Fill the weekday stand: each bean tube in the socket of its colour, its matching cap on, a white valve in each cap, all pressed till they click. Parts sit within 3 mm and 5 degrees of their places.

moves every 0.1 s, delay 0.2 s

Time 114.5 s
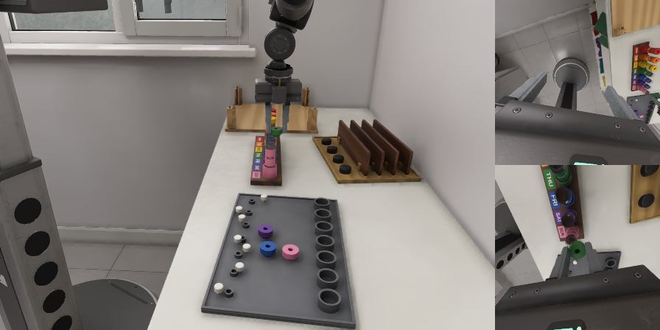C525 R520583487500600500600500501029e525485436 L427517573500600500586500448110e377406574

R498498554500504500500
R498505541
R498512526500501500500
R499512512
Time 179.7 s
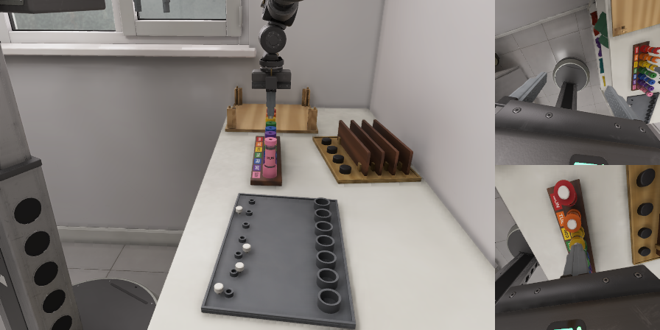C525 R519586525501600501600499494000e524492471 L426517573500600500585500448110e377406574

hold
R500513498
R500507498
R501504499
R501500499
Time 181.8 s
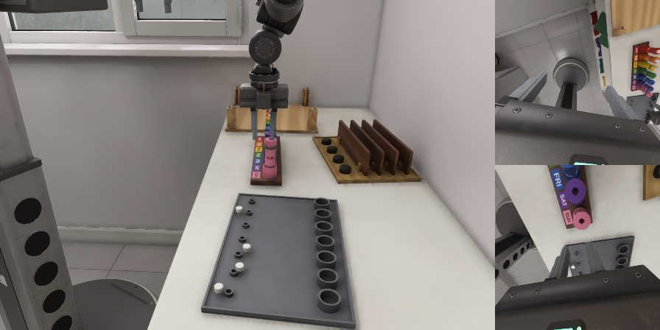C525 R511585465500600500600500494031e521475416 L427517573500600500586500448110e377406574

R492518448
R493517450
R493518448
R492518449
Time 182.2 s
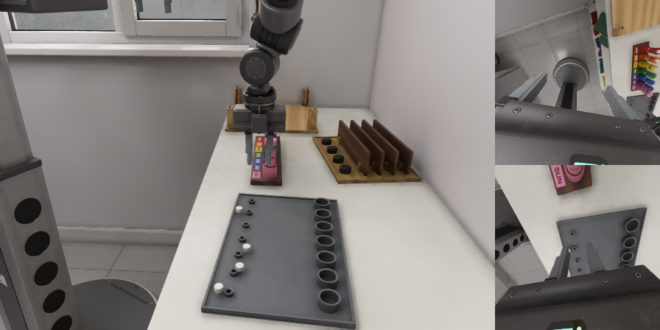C525 R508592443500600500600500494031e517470408 L427517573500600500586500448110e377406574

R492518449
R493518449
R493518450
R492518453
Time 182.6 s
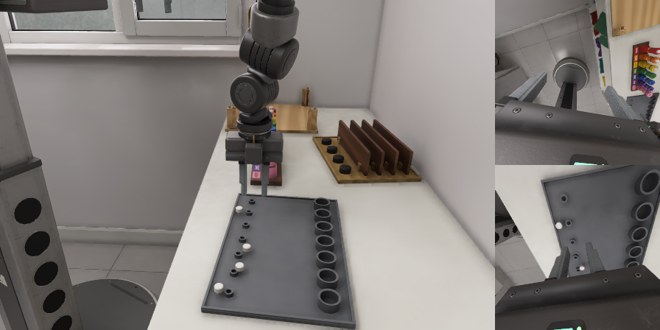C525 R505600421500600500600500494031e515470406 L427517573500600500586500448110e377406574

R494518462
R496517474
R498513487
R499508496
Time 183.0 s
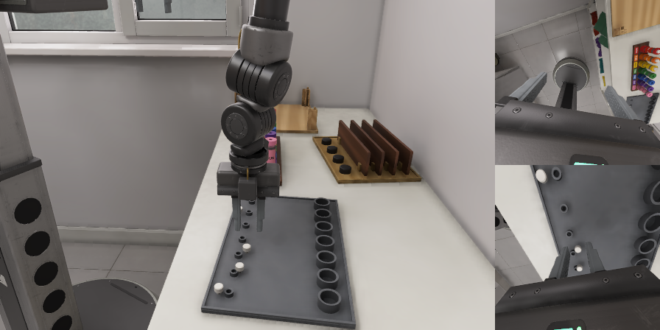C525 R502607403500600500600500494031e515477406 L427517573500600500586500448110e377406574

hold
R500501500
hold
hold
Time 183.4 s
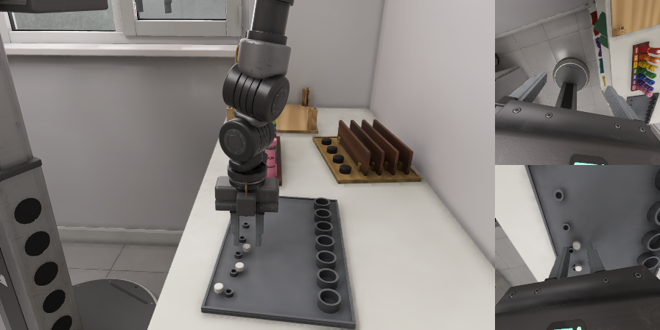C525 R502610401500600500600500494031e515479407 L427517573500600500586500448110e377406574

R500502500
R500505500
R499507501
R499507501
hold
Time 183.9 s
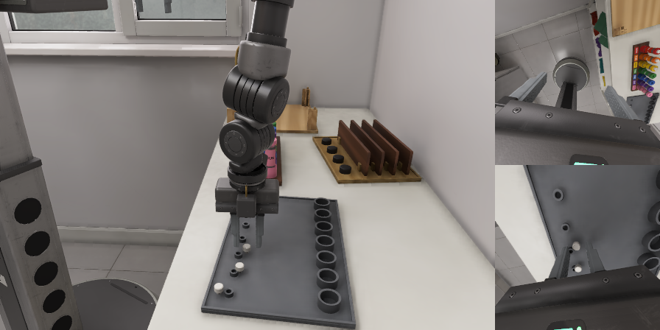C525 R502612401500600500600500494031e515481408 L427517573500600500586500448110e377406574

R500502499
hold
R499500500500500500469
hold
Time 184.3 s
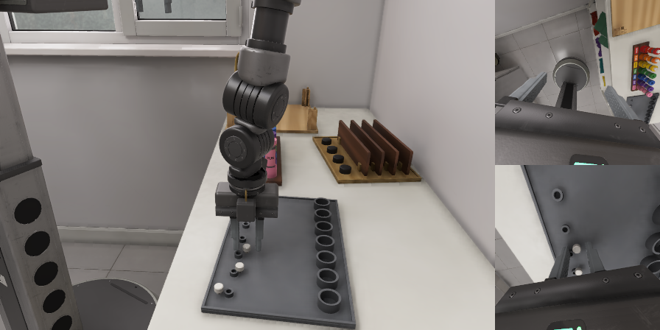C525 R502614401500600500600500494031e515483408 L427517573500600500586500448110e377406574

hold
hold
hold
hold
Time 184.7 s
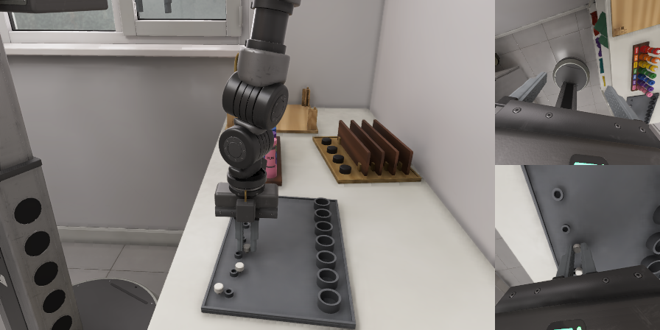C525 R502614401500600500600500494014e515483408 L427517573500600500586500448110e377406574

R500497500
R500492500
R501484507
R503475520
R505472534
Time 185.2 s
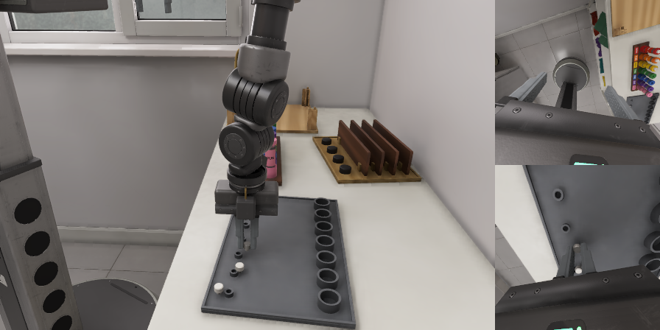C525 R502610402500600500600500494014e515479407 L427517573500600500586500448110e377406574

R506475544
R507478550
R508480551
R509480553
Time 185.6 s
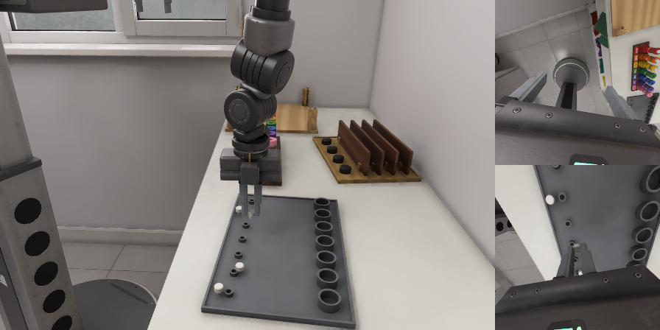C525 R504600419500600500600500494014e515469405 L427517573500600500586500448110e377406574

R508481551
R508481551
R507481551
R508480553
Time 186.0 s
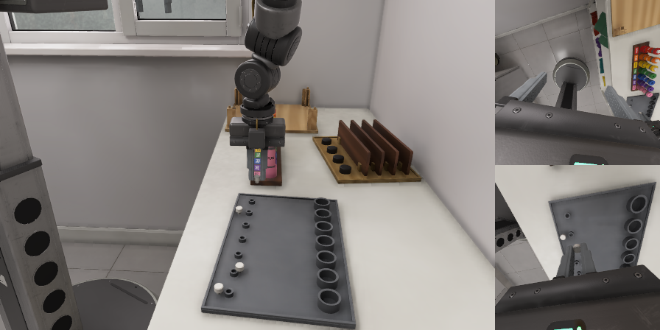C525 R508591441500600500600500494014e516469407 L427517573500600500586500448110e377406574

R508481552
R508483553
R508486553e513519532
R508490554e514518540
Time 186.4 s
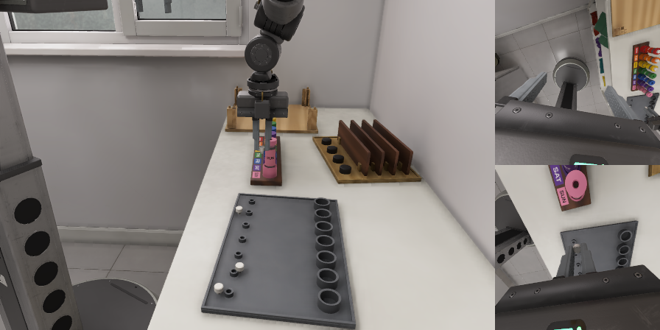C525 R511583463500600500600500494014e520475415 L427517573500600500586500448110e377406574

R508494555
R508498554
R508499555
R508499555
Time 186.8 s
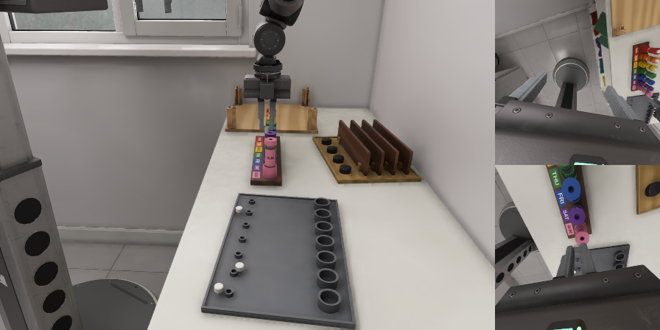C525 R514580485500600500600500494014e525483433 L427517573500600500586500448110e377406574

R508499556
R507501549
R505505537
R503507523
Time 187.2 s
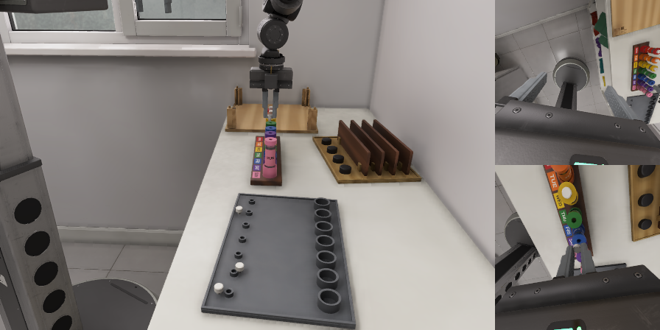C525 R518580508500600500600500494014e526489453 L427517573500600500586500448110e377406574

R502507511
R501505503
hold
hold
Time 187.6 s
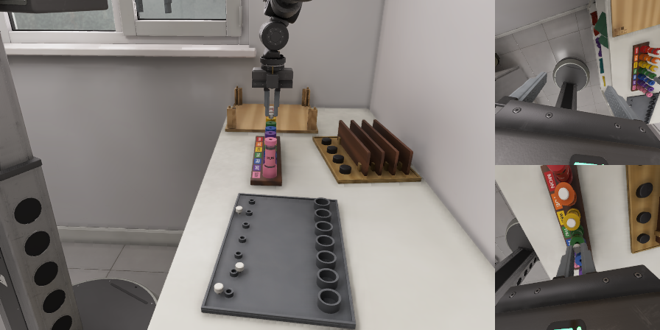C525 R519583514500600500600500494014e526491459 L427517573500600500586500448110e377406574

hold
R499501499
R499503498
R500505499
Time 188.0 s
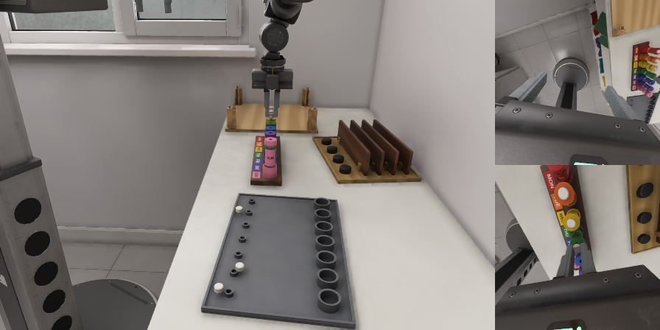C525 R518583514500600500600500494014e526491459 L427517573500600500586500448110e377406574

R500506499
R500506500
R500506501
R500507501
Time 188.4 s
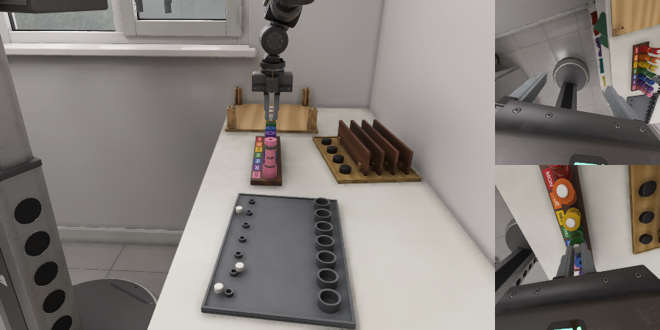C525 R518586514500600500600500494014e525493459 L427517573500600500586500448110e377406574

R499507500
hold
hold
hold
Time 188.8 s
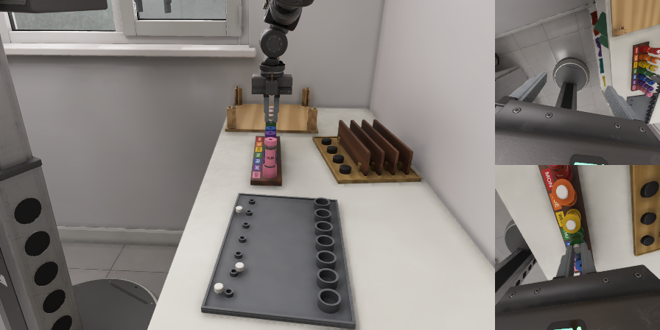C525 R518587514501600500600500494014e525493459 L427517573500600500586500448110e377406574

R501502499
R500500499499500501515
R500500499
R500500499500500500500
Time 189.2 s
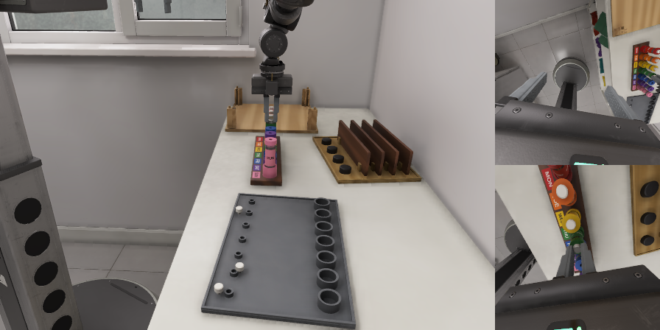C525 R518587514500600500600500494014e525493459 L427517573500600500586500448110e377406574

hold
R499498500
R499495500
R500492500
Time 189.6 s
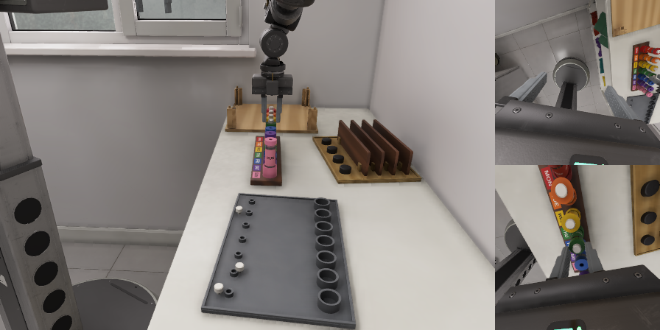C525 R518587514500600500600500494029e525493459 L427517573500600500586500448110e377406574

R500492500
R500494501
R500496500
hold
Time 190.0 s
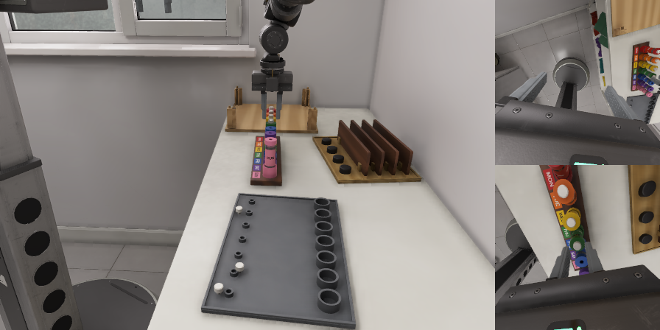C525 R518584514500600500600500494029e526492459 L427517573500600500586500448110e377406574

hold
R500500500500500500471
hold
hold
hold
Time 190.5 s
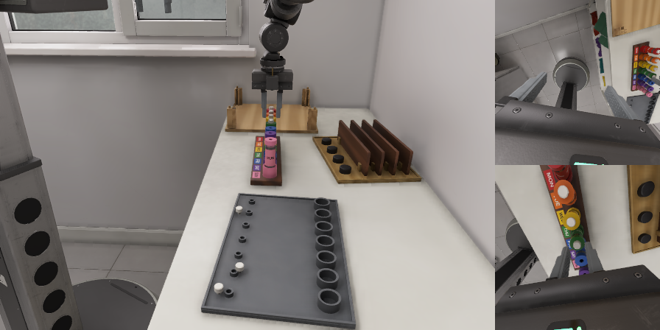C525 R518583514500600500600500494026e526492459 L427517573500600500586500448110e377406574

hold
hold
hold
R499503500
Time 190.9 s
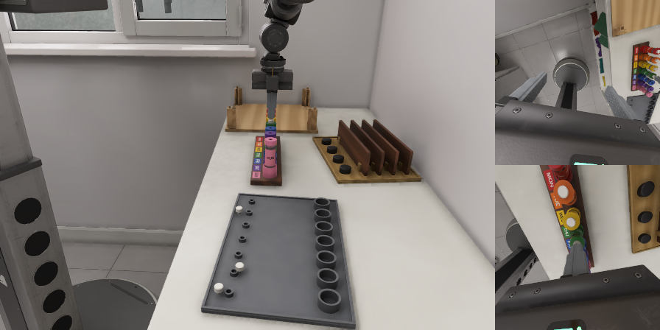C525 R518583514500600500600500494000e526492459 L427517573500600500586500448110e377406574

R499507500
R500509500e500500503
R500509500e500500503
R500512500e498506502
R500515499e498507502
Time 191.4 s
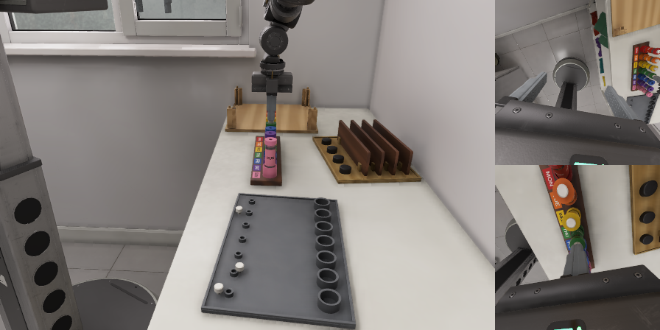C525 R518585514500600500600500494000e526492459 L427517573500600500586500448110e377406574

R500517498e498507502
R501517498e498508501
hold
hold
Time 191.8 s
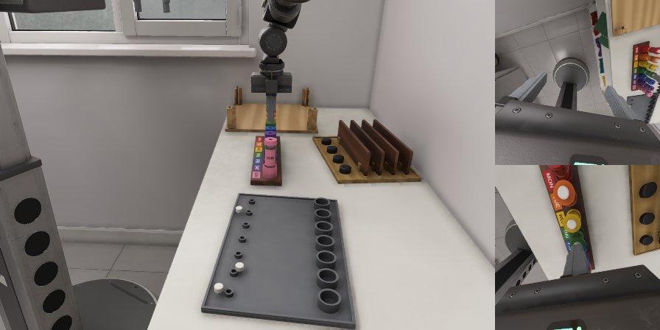C525 R518586514501600501600499494000e525492460 L426517573500600500586500448110e377406574

hold
R500512498
R500507498
R501503498
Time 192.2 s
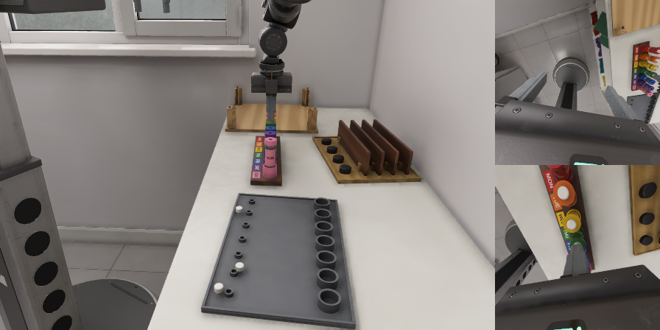C525 R518586514501600501600499494000e525492460 L426517573500600500585500448110e377406574

R501499499
R499492498
R497485495
R494484481
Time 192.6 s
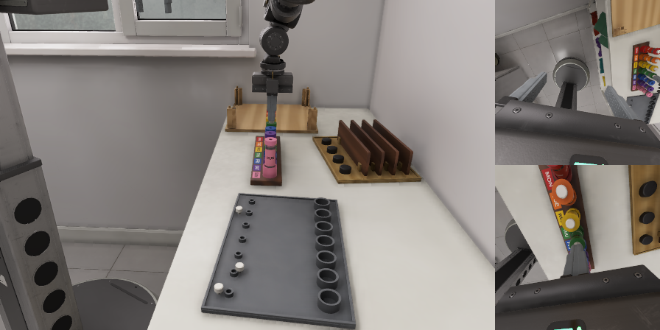C525 R518585514500600500600500494000e526492459 L427517573500600500586500448110e376406574

R490489465500500500531
R487497453
R486503447
R485506444
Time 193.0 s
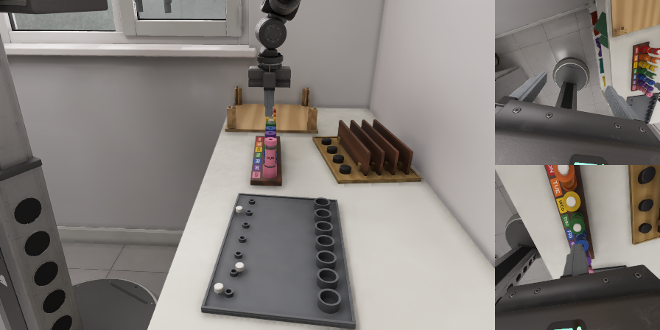C525 R515580501500600500600500494009e526488447 L427517573500600500586500448110e376406574

R484506444
R484507446
R484510446
R485516448
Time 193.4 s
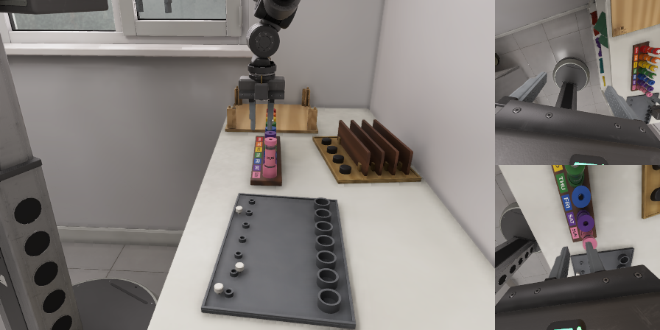C525 R509583478500600500600500494031e524483427 L427517573500600500585500448110e376406574

R486524449
R487529453
R487532454
R487533455
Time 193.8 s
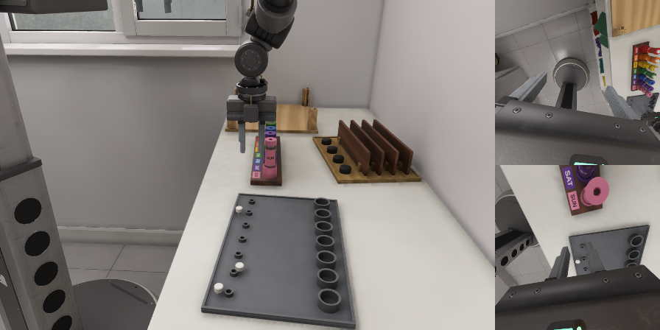C525 R503592457500600500600500494031e520478415 L427517573500600500586500448110e376406574

R489532458
R491529466
R494524478
R496517489
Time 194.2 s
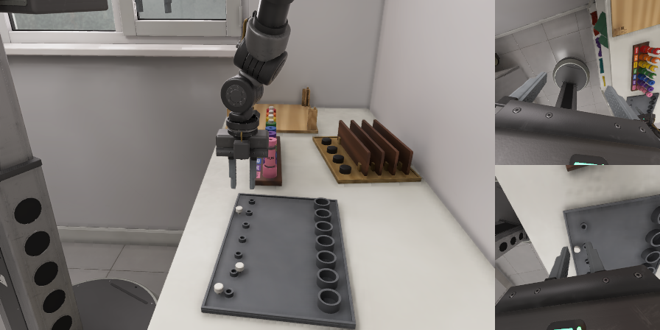C525 R498605439500600500600500494031e518481412 L427517573500600500586500448110e376406574

R498510496
hold
hold
hold
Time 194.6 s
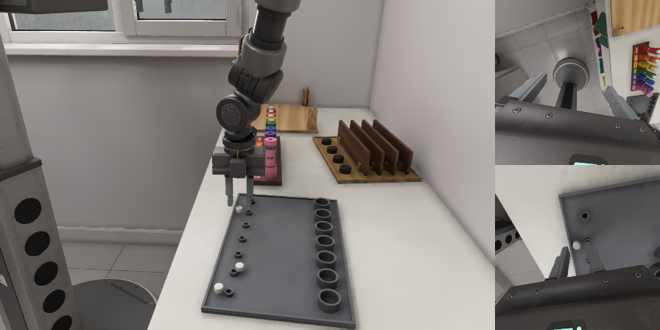C525 R497610436500600500600500494031e517484413 L427517573500600500586500448110e376406574

R499502500
R499505500e501504504
R499507499e501506506
R500507500
R499505500
